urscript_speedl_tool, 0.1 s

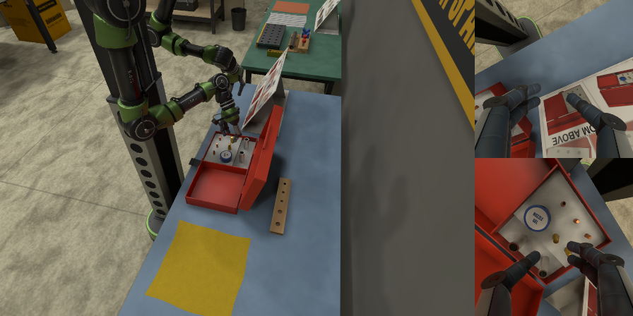R -31 824 889, 0 100 0, -65 0 76, 40, tips 0 -29 145, 12 28 147, -12 28 147. L -12 799 1154, 0 100 0, 71 0 70, 40, tips 0 29 145, 12 -28 147, -12 -28 147. Base. Camera 947, 0 74 68, 100 0 0

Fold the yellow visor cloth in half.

speedl(in_tool([0.000, 0.000, 0.000, 0.00, 0.00, 0.00]), a=5) # right
rq_move(174) # right
set_thumb([0.000, 0.000, 0.000]) # right
set_index([0.000, 0.000, 0.000]) # right
set_middle([0.000, 0.000, 0.000]) # right
speedl(in_tool([-0.004, -0.002, 0.000, 0.00, 0.00, 0.00]), a=5) # left
rq_move(175) # left
set_thumb([0.000, 0.000, 0.000]) # left
set_index([0.000, 0.000, 0.000]) # left
set_middle([0.000, 0.000, 0.000]) # left
set_base([0.033, -0.092, -0.41])
